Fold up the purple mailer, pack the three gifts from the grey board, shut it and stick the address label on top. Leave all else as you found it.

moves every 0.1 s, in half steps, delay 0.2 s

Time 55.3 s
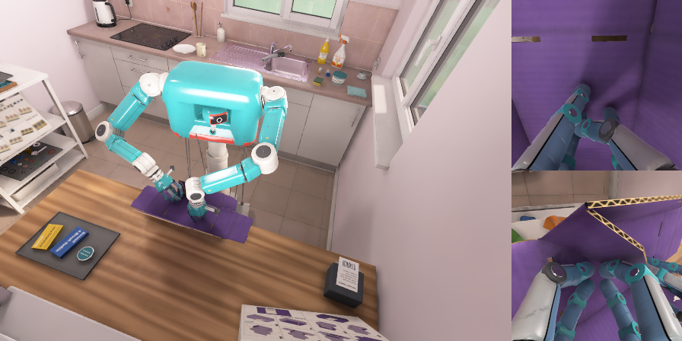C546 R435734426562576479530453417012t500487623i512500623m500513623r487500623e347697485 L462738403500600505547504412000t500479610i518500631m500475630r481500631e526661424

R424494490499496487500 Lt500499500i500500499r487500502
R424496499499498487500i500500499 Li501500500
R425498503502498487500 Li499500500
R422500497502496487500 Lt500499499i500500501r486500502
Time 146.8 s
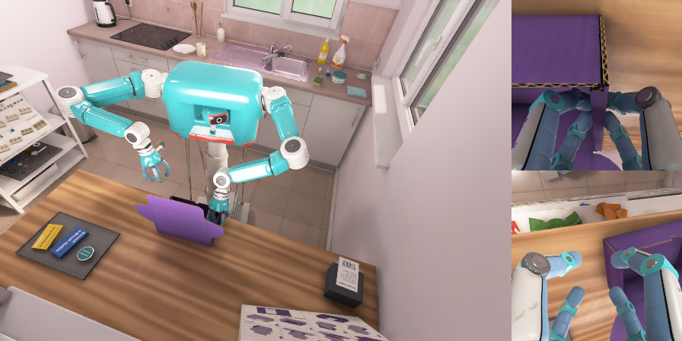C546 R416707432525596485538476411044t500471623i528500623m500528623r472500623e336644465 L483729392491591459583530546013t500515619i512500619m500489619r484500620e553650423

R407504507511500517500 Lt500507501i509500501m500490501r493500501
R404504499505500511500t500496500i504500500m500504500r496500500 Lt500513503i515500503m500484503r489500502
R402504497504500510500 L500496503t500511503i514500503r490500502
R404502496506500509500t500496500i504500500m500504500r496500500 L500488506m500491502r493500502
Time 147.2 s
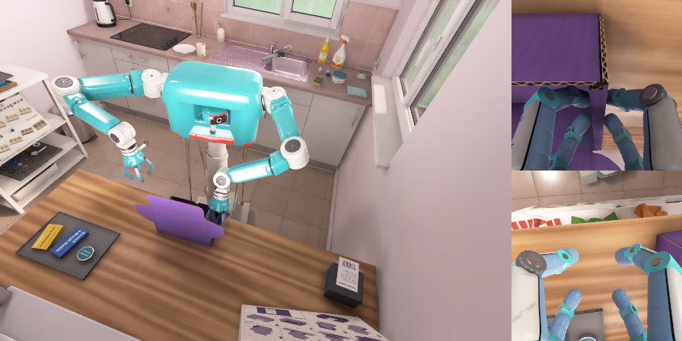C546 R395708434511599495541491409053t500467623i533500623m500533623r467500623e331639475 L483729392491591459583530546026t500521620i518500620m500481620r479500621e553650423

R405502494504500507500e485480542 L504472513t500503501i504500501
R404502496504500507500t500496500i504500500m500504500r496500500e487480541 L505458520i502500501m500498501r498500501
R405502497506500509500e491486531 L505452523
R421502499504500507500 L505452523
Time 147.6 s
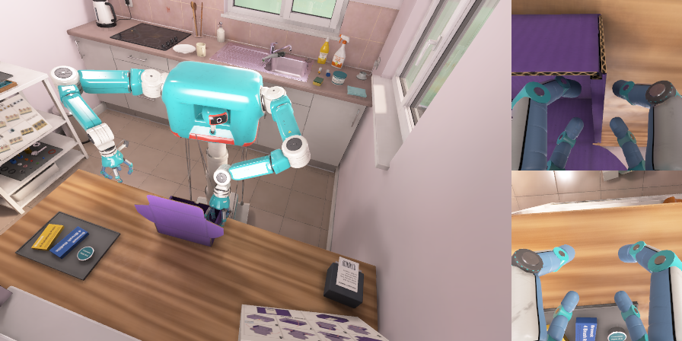C546 R370710433504600499542497409062t500462623i537500623m500537623r462500623e325634488 L483724394490591459583530546047t500530623i530500622m500470623r470500623e554646423

R458500499 L504452521r499500500
L504460518
L503478511
hold
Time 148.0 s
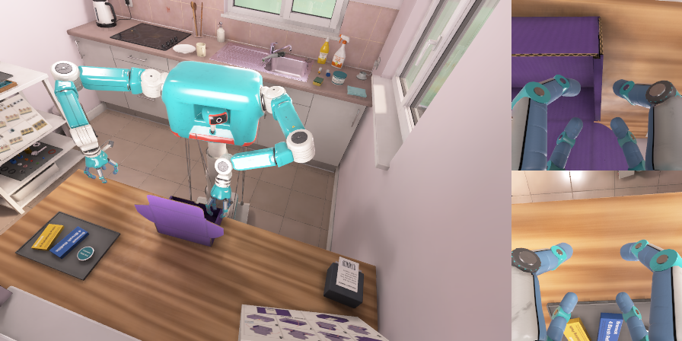C546 R359710432501600500542500409066t500460623i539500623m500539623r461500623e324632491 L484715398490591459583530546048t500530623i530500623m500469623r470500623e556642424

hold
hold
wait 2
L500496503
hold
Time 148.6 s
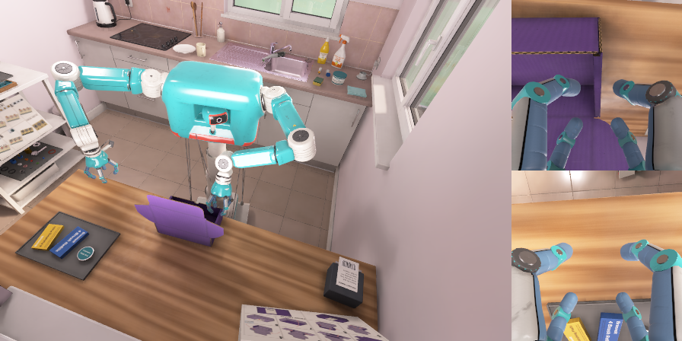C546 R359710432501600500542500409066t500460623i539500623m500539623r461500623e324633491 L484714399491591459583530546048t500530623i530500623m500469623r469500623e557640424

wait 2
B501500503
B504500514
B509501532
R503498497 B513501548
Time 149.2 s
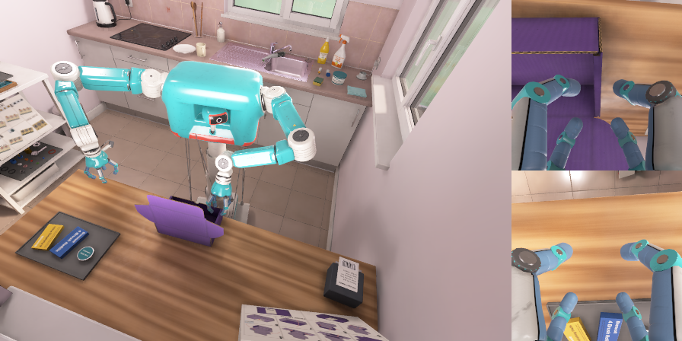C546 R360710431501600500542500409066t500460623i539500623m500539623r461500623e324633491 L485714399491591459583530547048t500530623i530500623m500469623r469500623e557640424

L503500497 B516502556
R500498497 B517503558
L501498501 B515505547
B512508531
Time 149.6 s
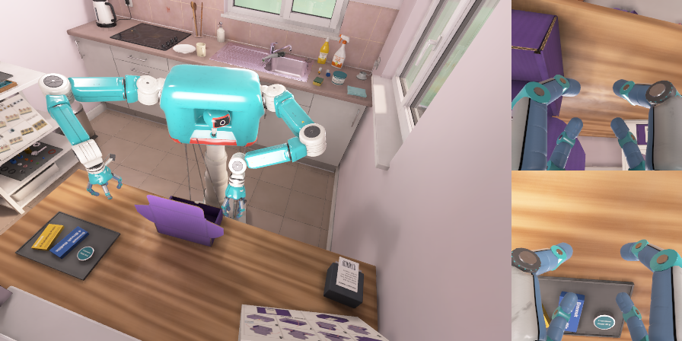C546 R374710408501600500557500418066t500460623i539500623m500539623r461500623e328633465 L502714397498591458574530560048t500530623i530500623m500469623r469500623e568640432

B508509513
R496496507 L496496504
hold
hold
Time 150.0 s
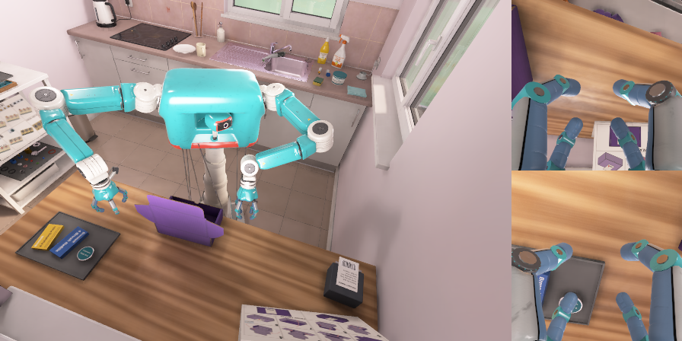C546 R383711395500600501564500423066t500460623i539500623m500539623r461500623e334633443 L512714396501591458569530567048t500530623i530500623m500469623r469500623e576640439

hold
hold
hold
hold
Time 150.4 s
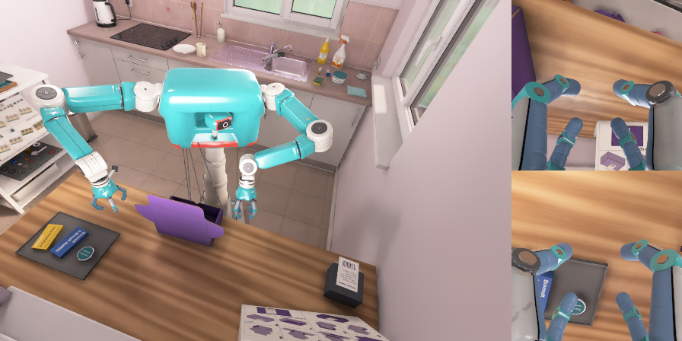C546 R382710396500600501563500423066t500460623i539500623m500539623r461500623e333632445 L511714396501591458569530566048t500530623i530500623m500469623r469500623e575640438

L500496503
hold
hold
R465510484500510500500t500494500i507500500m500507500r493500500 B500500499
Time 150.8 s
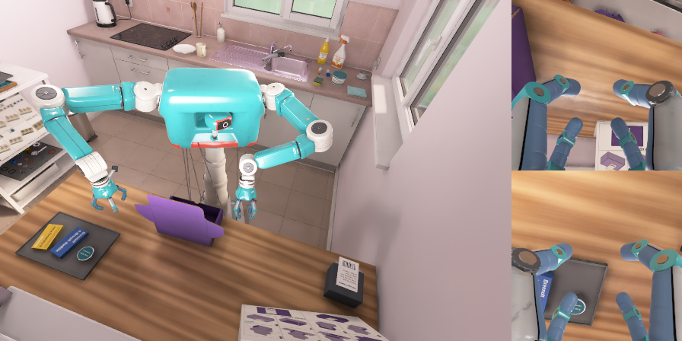C546 R382710396500600500564500423066t500460623i539500623m500539623r461500623e333632445 L511714396501591458569530566048t500530623i530500623m500469623r469500623e575640439

R433520465500520500500t500485500i515500500m500515500r485500500
R421524462500522500500t500483500i517500500m500517500r483500500
R420526458499522501500
R423526455499522501500 L500500497
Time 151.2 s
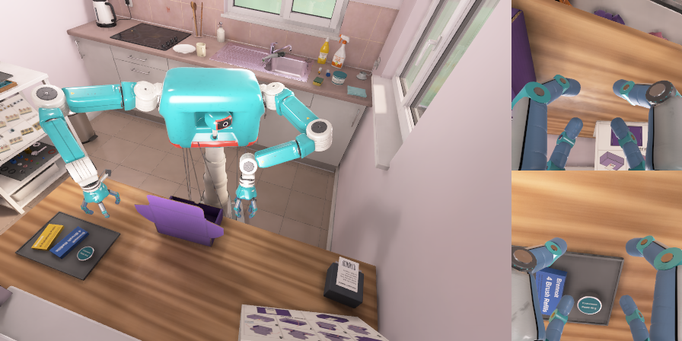C546 R370714391500600501554500416091t500447624i551500624m500551624r449500624e332634446 L511713397501591458569530566048t500530623i530500623m500469623r469500623e575640439

R421524459499524501500
R420524461499524501500
R427524462497520500500i501500500
R457514475497512500500
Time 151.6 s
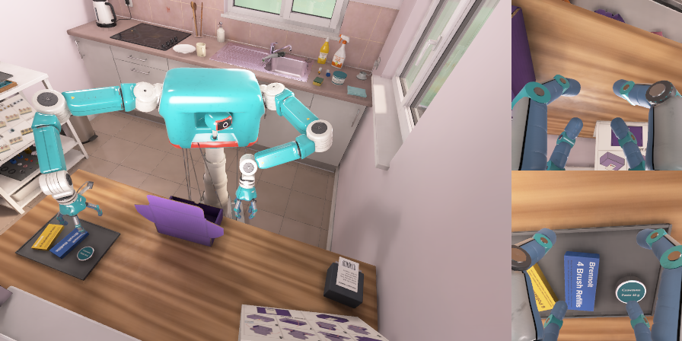C546 R353721380500600500538500408102t500442623i557500623m500557623r443500623e333638444 L511714396501591458569530566048t500530623i530500623m500469623r469500623e575640439

R486502494500504500500
R499496501
hold
hold
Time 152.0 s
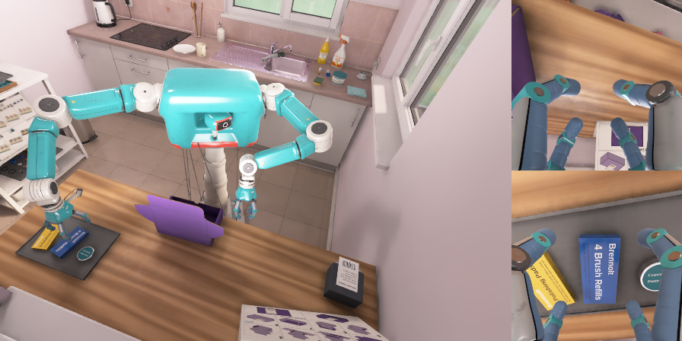C546 R347723377500600500533500406102t500442623i558500623m500557623r443500623e333640443 L511714396501591458569530566048t500530623i530500623m500469623r469500623e575640439

R497514486
R495532472
R492540466e526530464
R492538469500498500500
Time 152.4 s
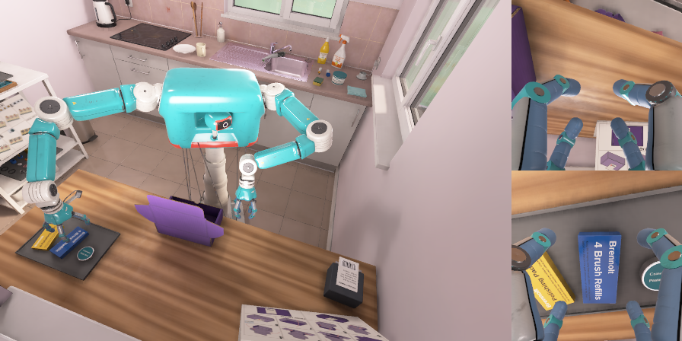C546 R346725375500600500533500406102t500442623i558500623m500557623r443500623e334642441 L511714396501591458569530566048t500530623i530500623m500469623r469500623e575640438

R496532482499498501500
R499530496
R497528503
R501526501
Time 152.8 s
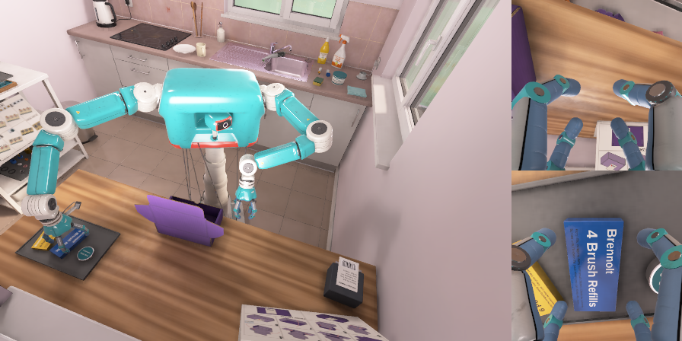C546 R345734369500600500534500406102t500442623i558500623m500557623r443500623e339648435 L511714396501591458569530566048t500530623i530500623m500469623r469500623e575640438

R501514499 L501498501
hold
hold
Rt500505500i496500500m500497500r504500500
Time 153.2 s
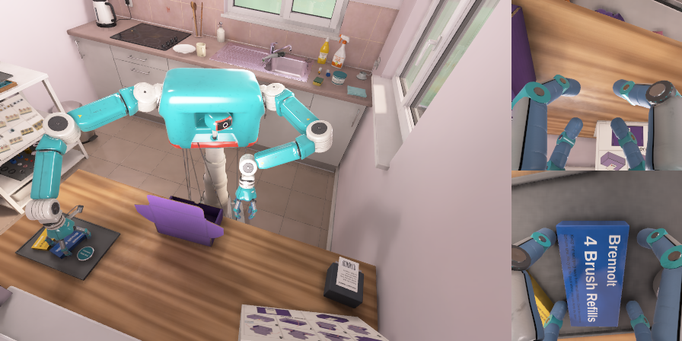C546 R345739369500600500534500406102t500442623i558500623m500557623r443500623e341652434 L511714396501591458569530566048t500530623i530500623m500469623r469500623e575640438

Rt500513500i489500500m500489500r511500500
Ri489500500m500489500r511500500
Ri489500500m500489500r511500500
Rt500504500i489500500m500489500r511500500
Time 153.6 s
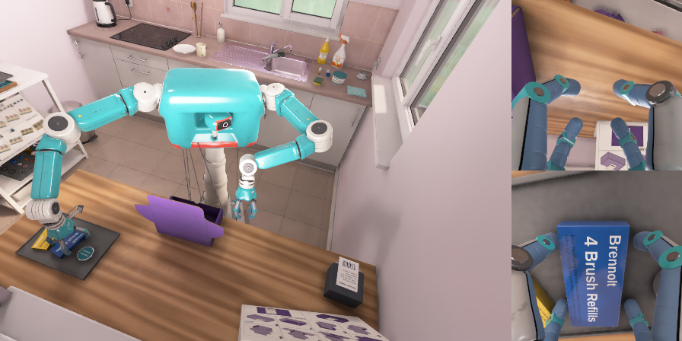C546 R345739369500600500534500406087t500450624i551500623m500551623r449500623e341652434 L511714396501591458569530566048t500530623i530500623m500469623r469500623e575640438

Rt500495500i496500500m500497500r504500500
Rt500501500i491500499m500491499r510500499
Rt500507500i485500498m500485498r517500498
hold
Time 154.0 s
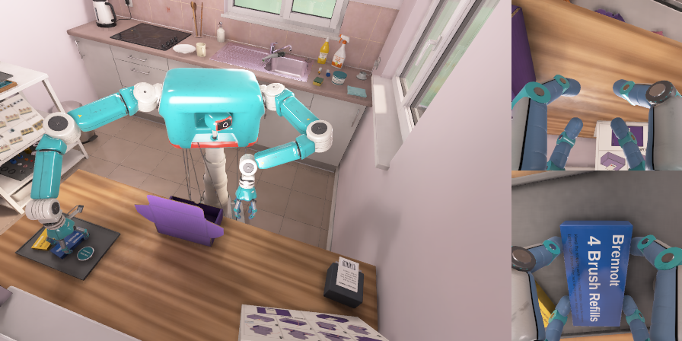C546 R345739369500600500534500406081t500451624i546500623m500546624r453500623e341652434 L511714396501591458569530566048t500530623i530500623m500469623r469500623e575640438

Rt500508499i487499498
Ri488499498m500486498r516499497
Rt500507499i488499498r516499497
Ri488499499r516499498
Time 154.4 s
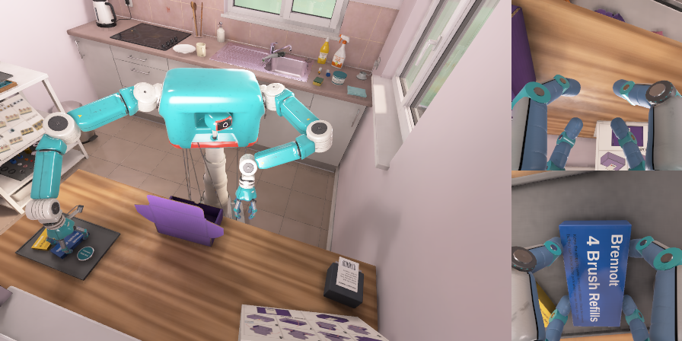C546 R345739369500600500534500406078t500453624i544500623m500545623r454500623e341652434 L511714396501591458569530566048t500530623i530500623m500469623r469500623e575640438

R500494503i488498499m499486498r516498498
R500470503i488498499m499486498r516498498
R501442501i487498498m499486498r516498498
R515418504500508500500i487498498m499486498r516498498
